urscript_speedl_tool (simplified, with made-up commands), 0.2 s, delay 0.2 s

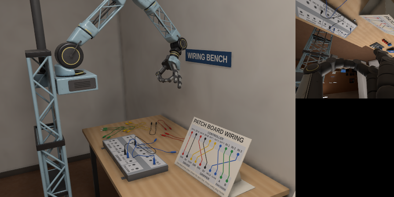R 84 296 1587, -39 75 -54, 81 0 -59, 0, tips 0 -12 158, 30 94 176, 0 6 156, -30 95 176. Base. Camera 765, -1 24 97, 100 5 0

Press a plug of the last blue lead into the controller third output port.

speedl(in_tool([0.041, -0.020, 0.031, -0.03, 0.14, -0.03]), a=5)
rq_move(255)
set_thumb([0.000, -0.041, 0.021])
set_index([0.000, 0.069, -0.027])
set_middle([0.000, 0.050, 0.025])
set_ring([0.000, 0.066, -0.027])
set_base([0.000, 0.000, 0.00])
